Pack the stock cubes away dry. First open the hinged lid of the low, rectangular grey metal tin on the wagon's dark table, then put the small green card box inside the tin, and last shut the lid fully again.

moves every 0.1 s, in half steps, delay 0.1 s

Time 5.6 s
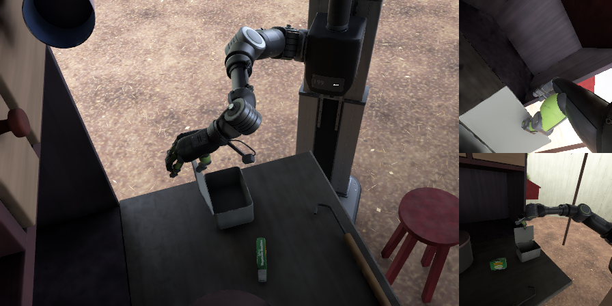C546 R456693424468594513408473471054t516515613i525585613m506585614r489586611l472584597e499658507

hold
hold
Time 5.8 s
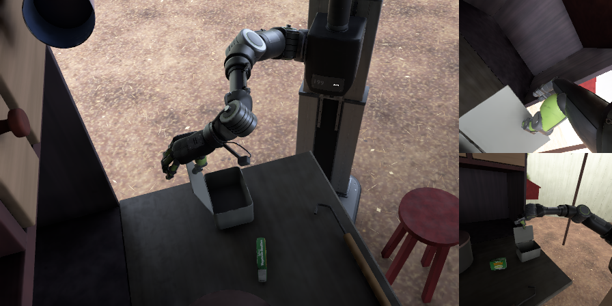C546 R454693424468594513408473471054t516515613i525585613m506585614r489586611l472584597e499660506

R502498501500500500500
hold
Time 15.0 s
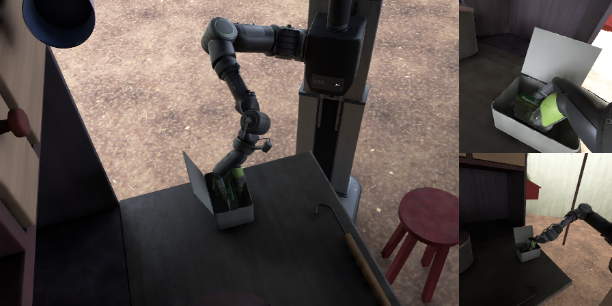C546 R483728431511589456403500476023t516529614i524568613m506569614r489568612l472567600e480662528

Rt500494500i500510501m500507501r500508500l500508499
Rm500506500r500508500l501508499
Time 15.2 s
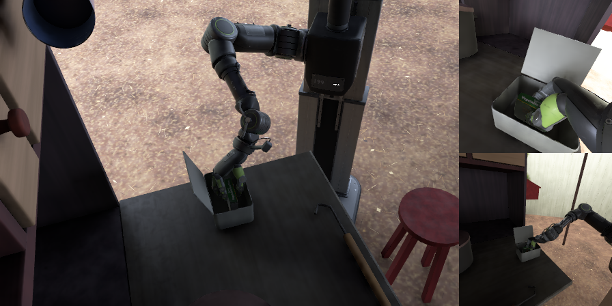C546 R483727431511589456403500476027t516528613i524570614m506571614r489570612l472569600e480662528

R502498499t500497500i500504500m500504500
Rl500506499
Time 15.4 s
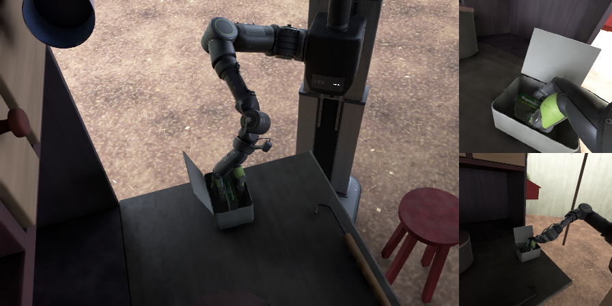C546 R483727431511589456403500476035t516524614i524575614m506575614r489575612l472573599e480662528

Ri501501500
hold
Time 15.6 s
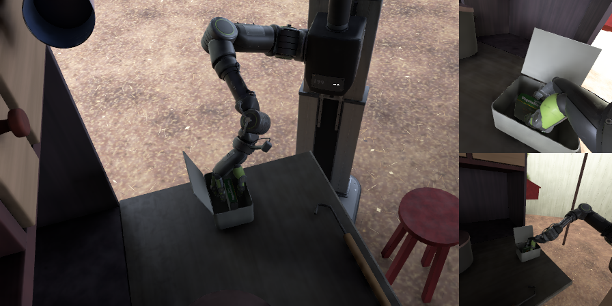C546 R483727431511589456403500476035t516524613i524574614m506576614r489577612l473575599e480662528

hold
Ri500502500
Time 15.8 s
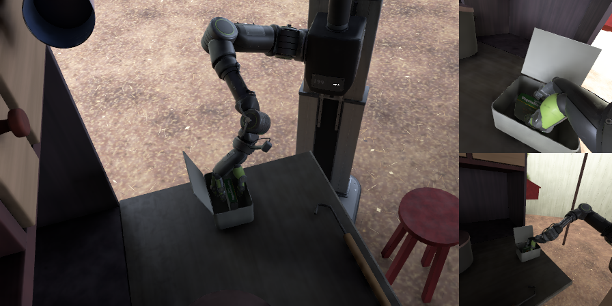C546 R483727431511589456403500476035t516524613i525574614m506576614r489577612l473575599e480662528

hold
hold
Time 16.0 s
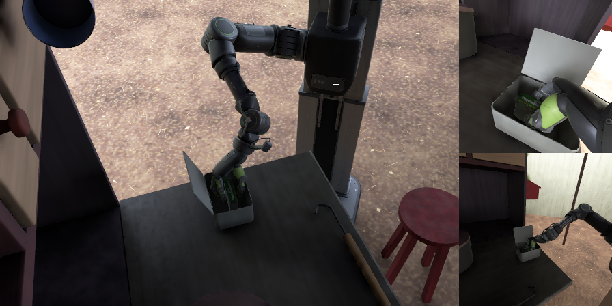C546 R483727431511589456403500476035t516524613i525574614m506576614r489577612l473575599e480662528

R502486501
R502472501501500502500
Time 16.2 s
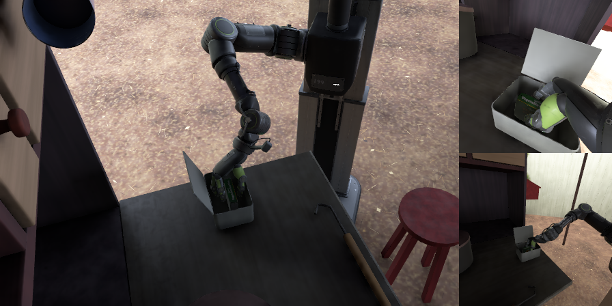C546 R483727431511589456403500476035t516524613i525575614m506576614r489577612l473575599e480662528

R502446499502500501500
R500424500504500501500i500502500m500501500
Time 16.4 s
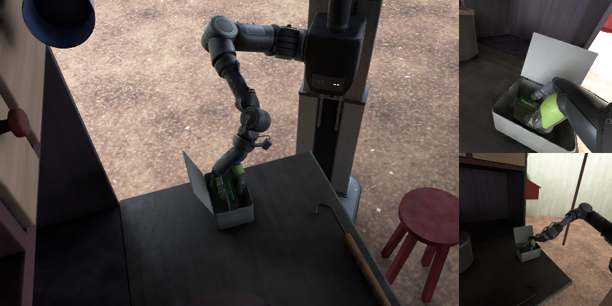C546 R483724431511589456403500476035t516524613i525575614m506576614r489577612l473575599e480661529

R495406497507500502500
R493396496509500504500t500499500l500503500e512476507
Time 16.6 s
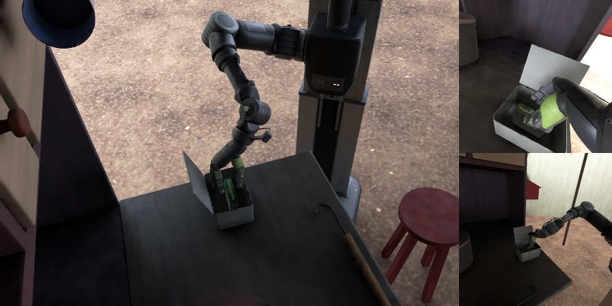C546 R482716431511590458403500476036t516524613i525575614m506576614r489577612l473575599e481658530

R490392494511500503500i500502500e515476500
R486394494513500502500i500502500m500501500r500501500l500503499e519474493
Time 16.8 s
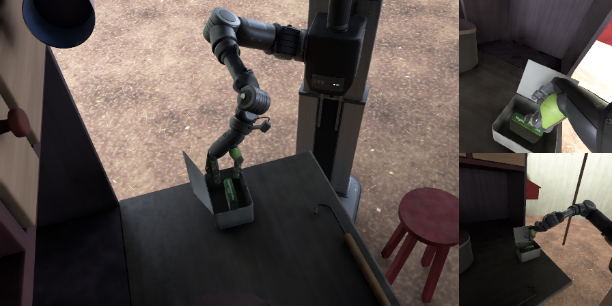C546 R481705430510592461403500476037t516524613i525576614m506577614r489577612l472577599e482656531

R471400492514500504500e523474485
R457412487514500504500t500499500e524482476
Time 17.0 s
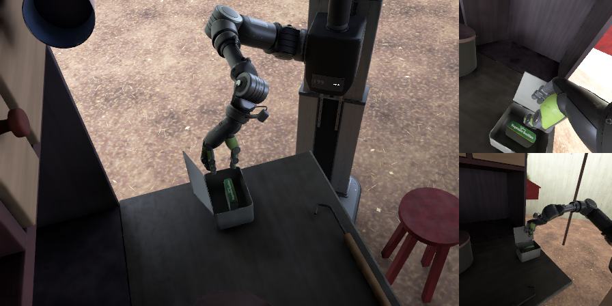C546 R479694430509593465403500476038t516523613i525577614m506577614r489577612l472578598e484653530

R441438483513500502500i500501500l500499500
R434466481513500502500
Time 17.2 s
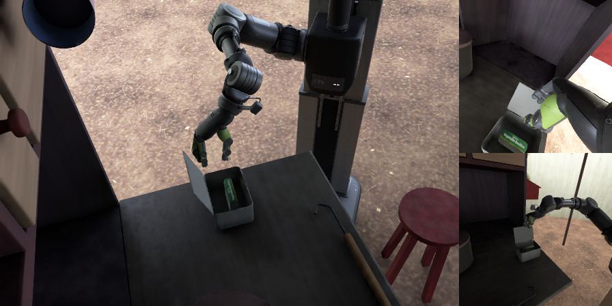C546 R474685428508595470403500476039t516523613i525577614m507578614r489578612l472579598e486651528

R439506482512500505500
R448534486512500505500
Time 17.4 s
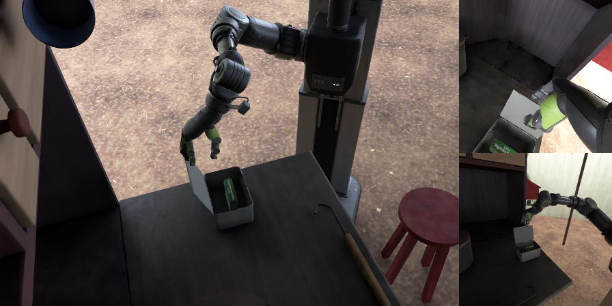C546 R467683426507597475403501476039t516523613i525578614m507578614r489578612l472578598e488651524

R466544491507500504500
R480532495505500503500
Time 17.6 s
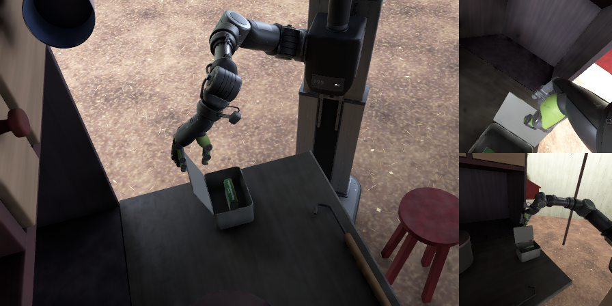C546 R462688425506598479403501476039t516523613i525578614m507578614r489578612l472578598e489653521

R492516500
hold
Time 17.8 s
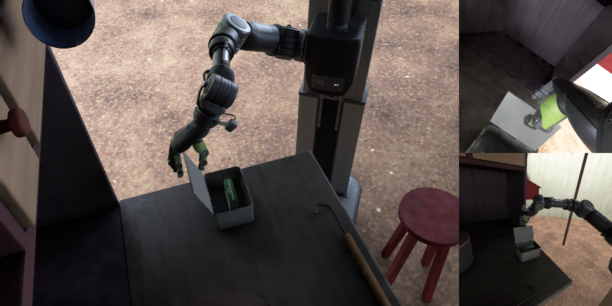C546 R460691424505598481403500476039t516523613i525578614m507578614r489578612l472577598e489654519

R502500501
hold
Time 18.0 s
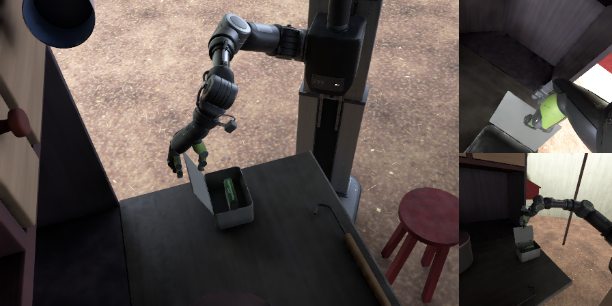C546 R460691424505598480403500476039t516523613i525578614m507578614r489578612l472577598e489654519

hold
hold
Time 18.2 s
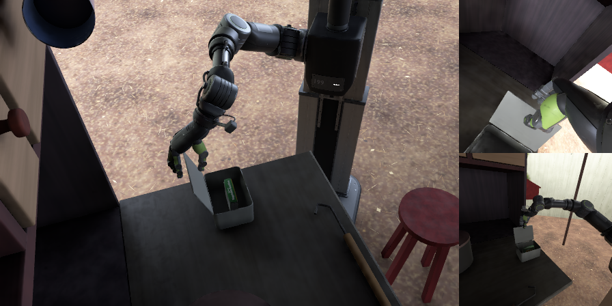C546 R459692424505598480403500476039t516523613i525578614m507578614r489578612l472577598e489654519

R506504500
R511514501t501501500i500499500r500499500l500504500
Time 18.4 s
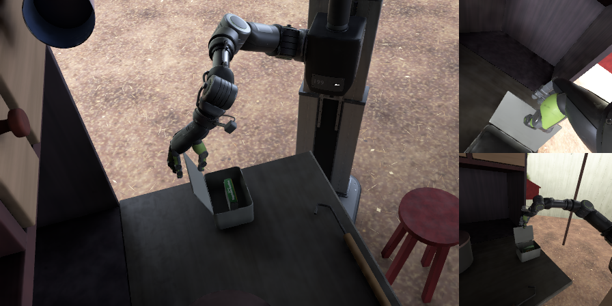C546 R459692424505598480403500476039t516523613i525578614m507578614r489578612l472577598e489655519

R518522505499500502500m500499500l500499501
R527524507498500507500t500503500i500497500m500497500r500497500l500503500
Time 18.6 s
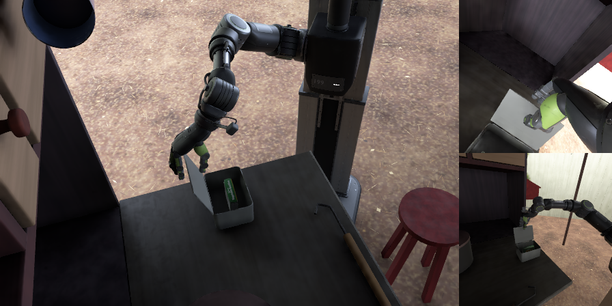C546 R461694424505598480403500476039t516523613i525577614m507578614r489577612l472580598e489655519

R538512510496502514500t500503500i500499500m500499500l500497501e494494514
R551500511495504520500t500508499i500497500m500498500r500495500l500494501
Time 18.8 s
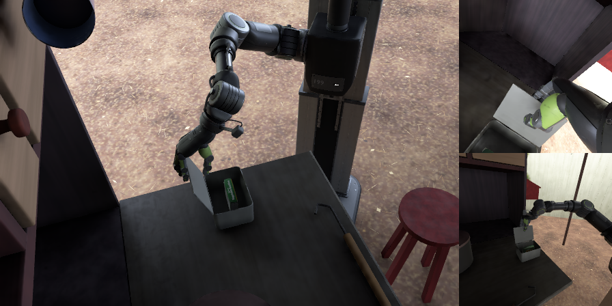C546 R463696425502598479403497476036t516524613i525576614m506576614r489576612l472580598e488654521

R558492513493506527500t501512497i500494500m500497499
R560494512492506531500t501510498r500496499l500495501
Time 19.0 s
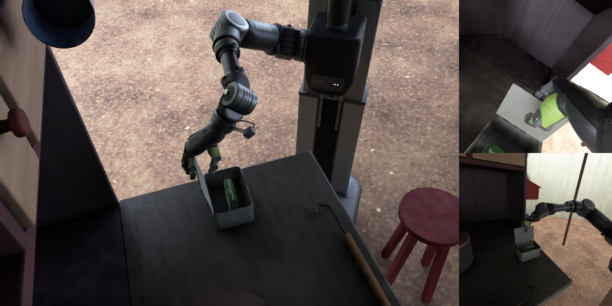C546 R468696426494597477403489478031t516528613i525575614m506576614r489574612l472576599e488653522

R558502515493506533500t501510497i500494499m500496499l500497500
R554514520493508535500t500504499i500497500m500497500r500498500l500498500
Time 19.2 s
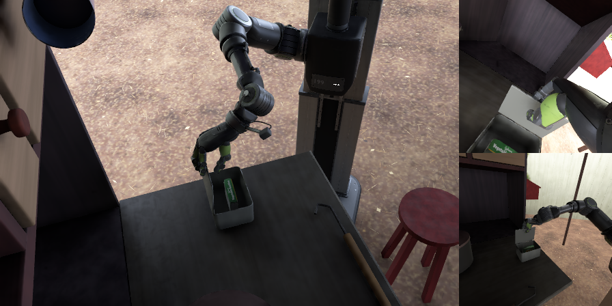C546 R474696427482595474405477481021t517535611i525571614m506573613r489571611l472573599e490650522

R551526525493508533500t499495502m500498501
R551534527492506529500t499492503i500504501m500502501
